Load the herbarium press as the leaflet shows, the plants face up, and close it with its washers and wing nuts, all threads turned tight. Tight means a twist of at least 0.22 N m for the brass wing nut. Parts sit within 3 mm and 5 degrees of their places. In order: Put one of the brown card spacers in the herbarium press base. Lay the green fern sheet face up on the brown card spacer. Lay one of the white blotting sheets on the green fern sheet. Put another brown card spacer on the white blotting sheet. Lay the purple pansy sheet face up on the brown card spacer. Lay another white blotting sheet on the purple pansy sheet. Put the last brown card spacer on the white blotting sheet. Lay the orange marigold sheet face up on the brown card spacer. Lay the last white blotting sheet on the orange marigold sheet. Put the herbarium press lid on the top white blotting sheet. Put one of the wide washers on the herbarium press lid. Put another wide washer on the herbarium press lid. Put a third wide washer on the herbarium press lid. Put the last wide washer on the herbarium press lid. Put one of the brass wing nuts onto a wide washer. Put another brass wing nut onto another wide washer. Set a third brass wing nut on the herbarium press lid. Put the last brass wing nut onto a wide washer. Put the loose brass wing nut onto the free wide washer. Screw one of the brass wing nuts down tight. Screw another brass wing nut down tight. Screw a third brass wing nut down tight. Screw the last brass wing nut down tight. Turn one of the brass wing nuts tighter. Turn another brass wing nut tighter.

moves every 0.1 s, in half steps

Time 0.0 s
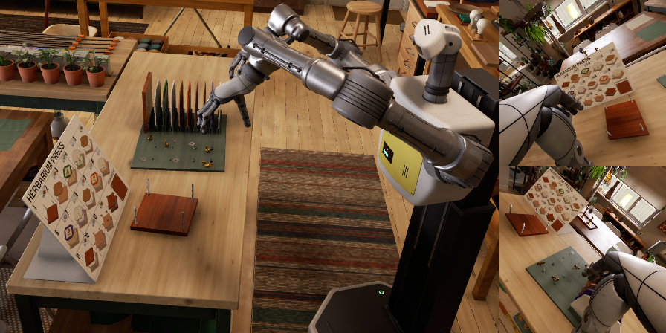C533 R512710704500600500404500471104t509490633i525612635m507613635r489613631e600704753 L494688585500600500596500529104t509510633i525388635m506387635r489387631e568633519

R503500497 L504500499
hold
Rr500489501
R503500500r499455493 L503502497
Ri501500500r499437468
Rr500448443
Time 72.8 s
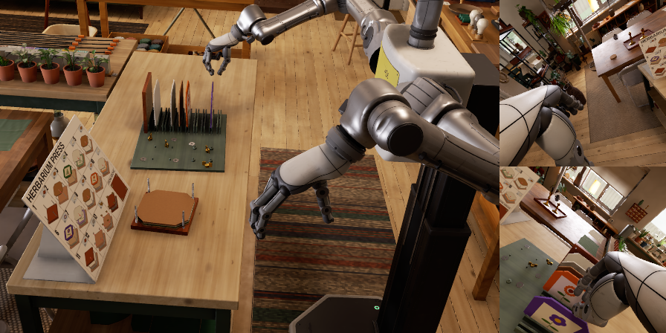C533 R480715727492600500400492496010t516537634i526564636m506563636r489543572e594647744 L527646435500600501596500527104t509510633i525388635m506387635r489387631e629633439

R488548517498502518500
R494542508
R500530503
R503516500
R503506500
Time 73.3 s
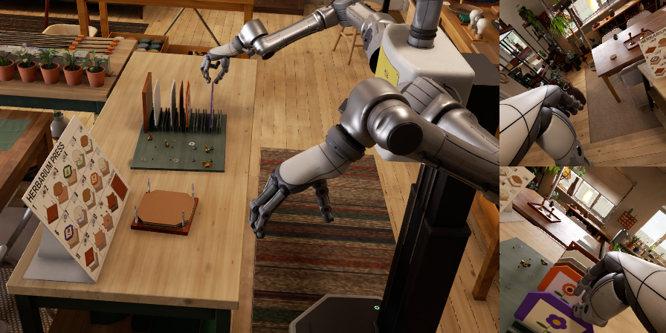C533 R477725731481598499402481497010t516537634i526564636m506563636r489543572e596658744 L527646435500600500596500527104t509510633i525388635m506387635r489387631e629633439

R501502499499500501500
hold
hold
hold
R503500500
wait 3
R503508497
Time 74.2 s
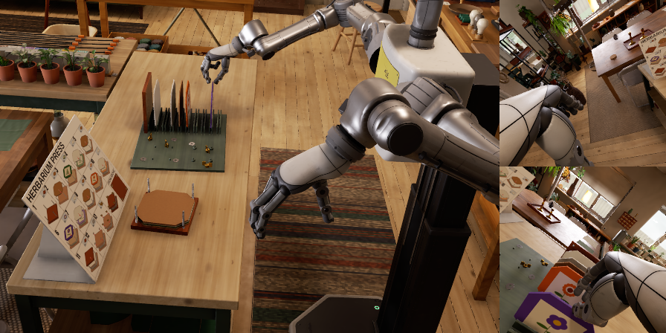C533 R477725730480598499402480497010t516537634i526564636m506563636r489543572e596658744 L527646435500600500596500527104t509510633i525388635m506387635r489387631e629633439

R503516497501502501500
R503526500
R503532500
R503528500
R503522500
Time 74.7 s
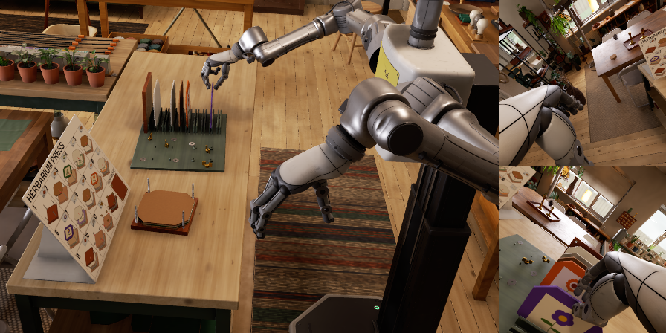C533 R477731730480598500402480498010t516537634i526564636m506563636r489543572e596664743 L527646435500600500596500527104t509510633i525388635m506387635r489387631e629633439

R503512500
hold
hold
Rt500501500i500498500m501498500
Rt501505500i500494500m501494500
hold
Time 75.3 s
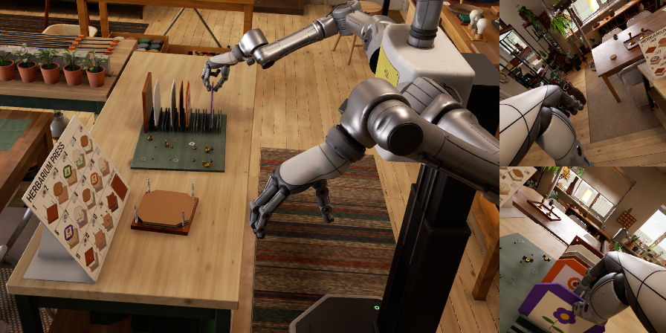C533 R477733730480598500402480498004t517540634i526560636m507560636r489543572e596665743 L527646435500600500596500527104t509510633i525388635m506387635r489387631e629633439

Rt501504500i500494499m500494499
Rt500501500i499498499m499498499
Rt501507498i499497499m499496498r500500499
Rt501514495i498494498m499494497r500500497
R503504500t502518493i498492497m499492496
